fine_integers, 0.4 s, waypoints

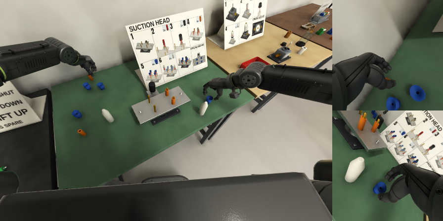R 495 -245 50, 0 0 -100, 74 68 0, 41, tips 13 12 104, 20 66 106, 5 67 105, -8 34 55, -18 33 50. L 675 346 76, 0 -1 -100, -100 -6 0, 28, tips 13 -19 105, 20 -60 106, 5 -59 105, -8 -33 56, -18 -33 50. Base. Camera 124 -5 511, 54 -4 -84, -7 -100 0
49536,-24478,5041,12597,28752,9,4129,1274,1239,10441,1972,6601,10558,520,6654,10532,-848,3366,5547,-1829,3296,5012,67458,34619,7623,22820,-21482,83,2771,1269,-1910,10514,1970,-5964,10583,539,-5918,10550,-846,-3347,5562,-1791,-3297,5023,0,0,0

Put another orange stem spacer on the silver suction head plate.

49552,-24573,5008,12556,28754,23,4149,1282,1221,10441,1972,6617,10559,519,6660,10529,-853,3345,5568,-1782,3295,4941,70158,39314,5115,24650,-19410,-72,2765,1280,-1900,10516,1968,-5970,10581,537,-5923,10547,-851,-3339,5563,-1731,-3319,4971,15,9,-3
